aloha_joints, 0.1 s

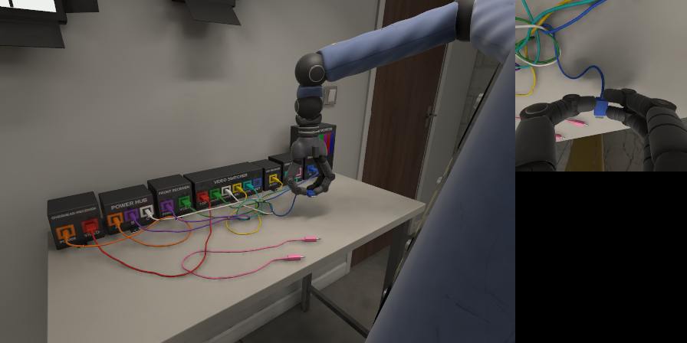R joints 120 52 -127 120 -72 15 -99, 627 -337 80, -10 1 -100, -31 -95 2, 11, tips 0 -18 159, 15 11 159, -15 18 160. Torso joints 660. Base. Camera 82 250 423, 77 -55 -33, -58 -81 0
[2.102, 0.902, -2.218, 2.089, -1.262, 0.258, -1.722, 0.07, 0.000, -0.018, 0.159, 0.015, 0.011, 0.159, -0.015, 0.018, 0.160, 0.660, 0.000, 0.000, 0.000]

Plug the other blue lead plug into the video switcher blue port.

[2.072, 0.904, -2.185, 2.050, -1.266, 0.263, -1.444, 0.00, 0.000, -0.004, 0.150, 0.015, 0.002, 0.154, -0.015, 0.004, 0.153, 0.660, 0.000, 0.000, 0.000]
